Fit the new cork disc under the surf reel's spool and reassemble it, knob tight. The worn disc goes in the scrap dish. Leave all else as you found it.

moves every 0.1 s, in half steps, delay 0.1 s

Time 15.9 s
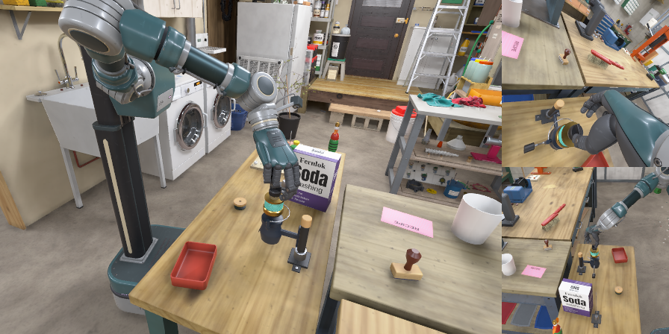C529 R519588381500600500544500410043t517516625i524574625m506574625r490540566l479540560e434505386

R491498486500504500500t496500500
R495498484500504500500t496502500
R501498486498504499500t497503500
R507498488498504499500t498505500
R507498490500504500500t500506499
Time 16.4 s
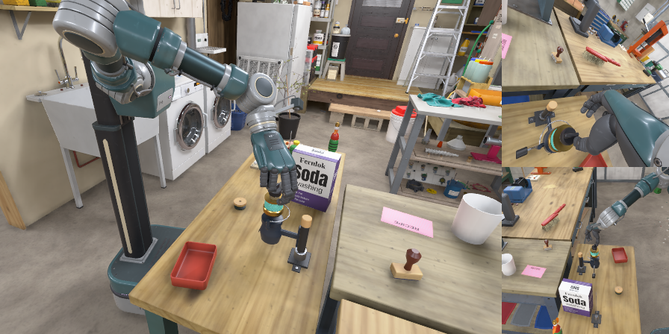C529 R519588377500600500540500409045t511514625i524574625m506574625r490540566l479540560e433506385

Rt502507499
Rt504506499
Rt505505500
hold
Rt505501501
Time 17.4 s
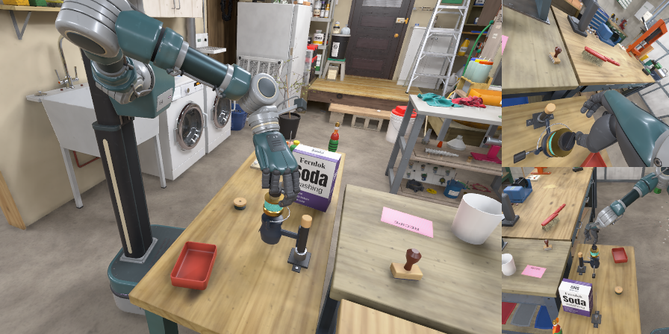C529 R519588376500600500540500408036t514523624i524574625m506574625r490540566l479540560e434506385

Rt505495501
Rt505495501
R505498504t505494501
R510498503500504500500
R515498504500506500500t505493501
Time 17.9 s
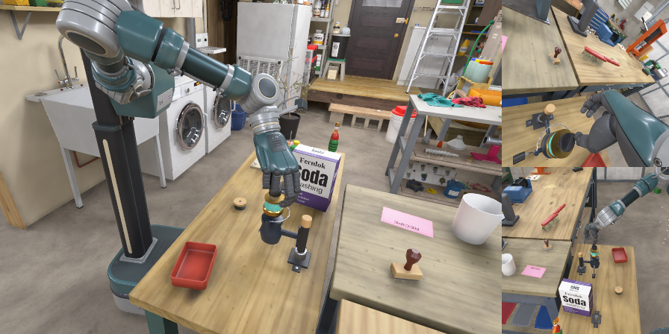C529 R520588376500600500539500408039t516520624i524574625m506574625r490540566l479540560e435506386

R514500505500506500500
R513500510
R510500513500504500500t503497500
R505500516500506500500t501497500
R501500518498506499500
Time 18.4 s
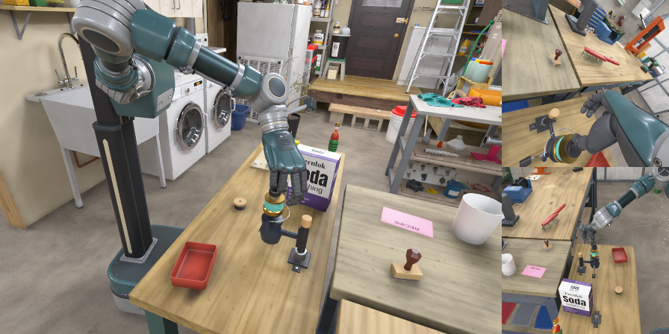C529 R524588378500600501535501406041t518518625i524574625m506574625r490540566l479540560e440505389

R496500519498506499500t499498500e508502503
R491500518500506500500e503504500
R486500515t498499500
R485498514500504500500
R481498508500506500500t498499500
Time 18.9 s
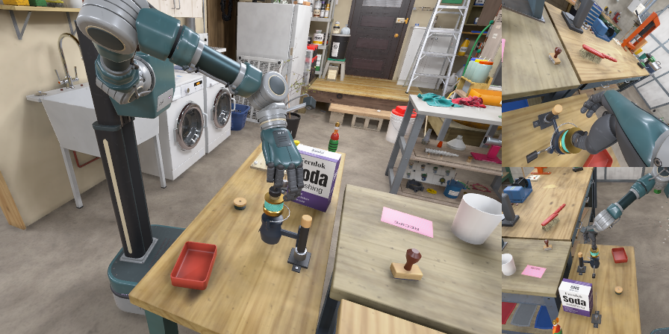C529 R522588382500600500530500405041t517518624i524574625m506574625r490540566l479540560e440504389

R479498504500506500500t497499500
R478500499499504502500
R482498494499504502500
R486498489500506500500t497500500
R488498486t497501500
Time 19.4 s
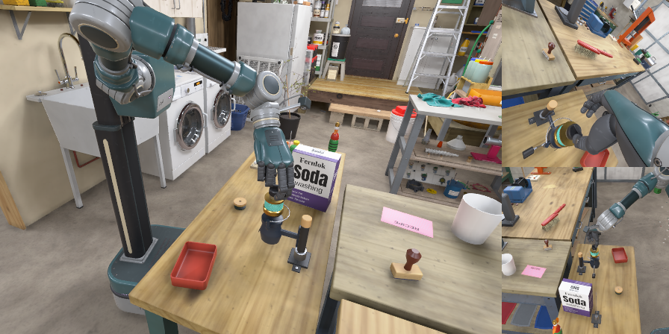C529 R518588381500600500525500403043t516516625i524574625m506574625r490540566l479540560e437504388

R492498484500504500500t497502500
R498498483500506500500t497503500
R504500485t498504500
R508500489498504499500t500505500
R510500493498506499500t501506499
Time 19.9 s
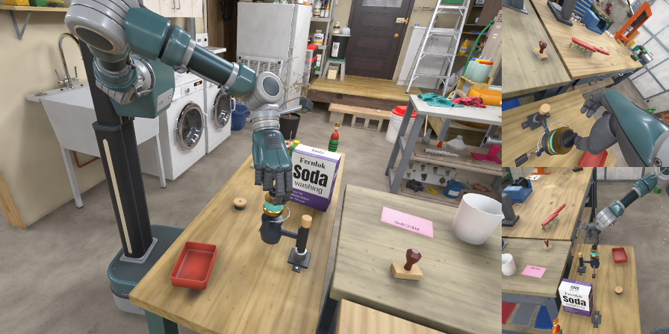C529 R518588376500600500521500402043t511517625i524574625m506574625r490540566l479540560e437505388

R514500495500506500500t503506499
R516500502500504500500
R515500506498504499500t504504500
R512498511498506499500
R509498514500506500500t505501500
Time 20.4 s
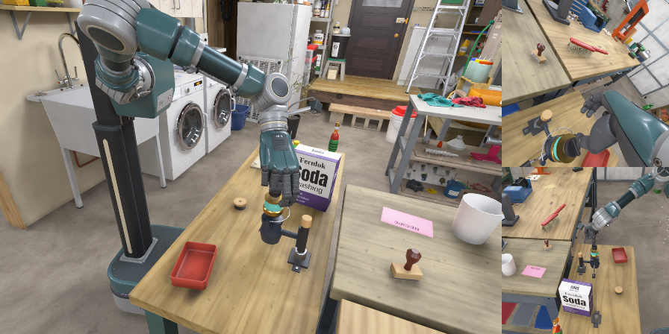C529 R521588376500600500516500401036t513523624i524574625m506574625r490540566l479540560e442505390

R507498518500504500500t504499500
R500498520500504500500t503497501
R494498521500504500500t502495501e507504500
R490498520500506500500t501494501e502510494
R486500515t499494501e496512489
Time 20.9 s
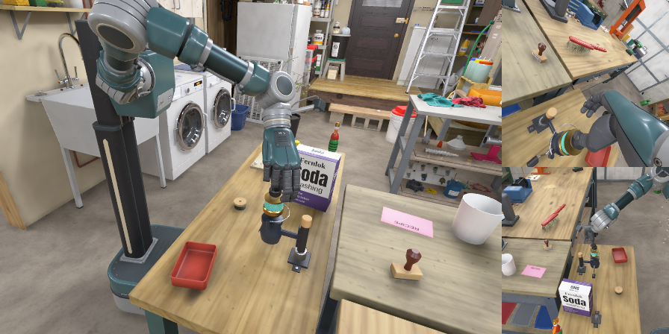C529 R522588380500600500512500401037t518522624i524574625m506574625r490540566l479540560e444504391

R482500511500504500500e492512487
R480500507500506500500t497495500e491510488
R479500502
R480500497499504502500t496496500
R482498494498506499500t496498500
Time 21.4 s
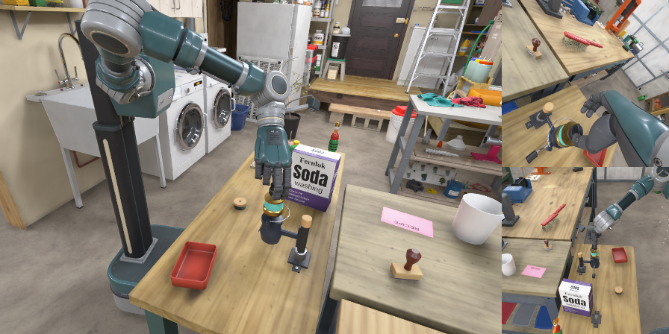C529 R517588381500600500508500400042t517517625i524574625m506574625r490540566l479540560e441506388

R483498502t496500500
R484498515t497501500
R499500524t500503500
R521502526
R524510521
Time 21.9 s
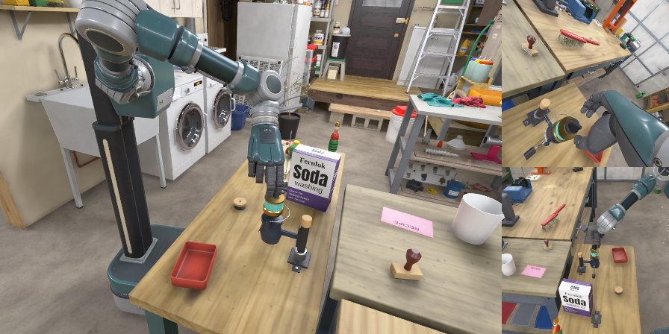C529 R517588384500600500506500400041t514518625i524574625m506574625r490540566l479540560e442505390

R510518513t501501500
R498514506502500501500
R496504502
hold
hold
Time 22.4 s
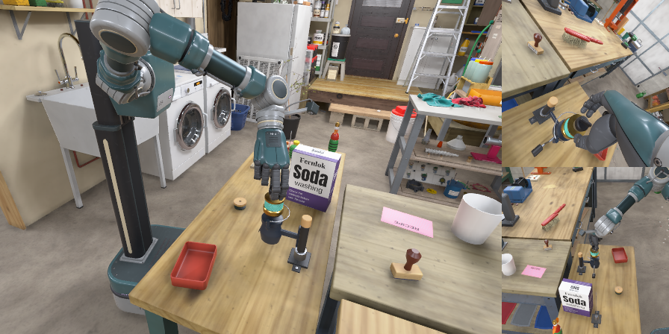C529 R518591386500600500506500400040t515519625i524574625m506574625r490540566l479540560e445506391

Rt500505500i500497500m500496500
Rt500506500i500496500m500495500
Ri500496500
Rt500505499i500496500m500495500
Rt500505499i500496500m500495500
Rt500505500i500496500m500495500
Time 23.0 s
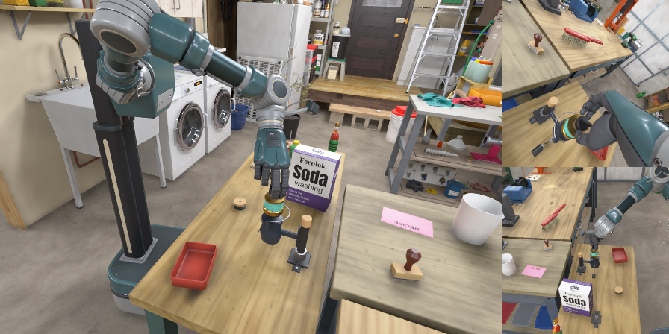C529 R518591386500600500506500400027t515526624i524569625m506567625r490540566l479540560e445506391

Rt500499500i500496500m500501500
Ri500496500m500501499
R498500503t500502499i500501500m500498499
Rt501508499i499499500m500495499r500500499l500500499
Rt501509498i499498499m500495499r500500497l500500497
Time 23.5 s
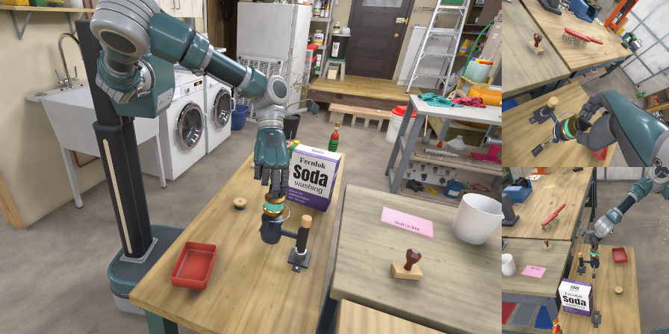C529 R518591386500600500506500400025t515526624i524567625m506567625r490540566l479540559e445506391

Ri499496499
R499498502498496499500t500509498i499495498m500495498r500500497
R499498502498482499500t500510498m500494498r500500497l501501498
R499498502500464500500l501501498
R499498502500446500500r500500497l501501498
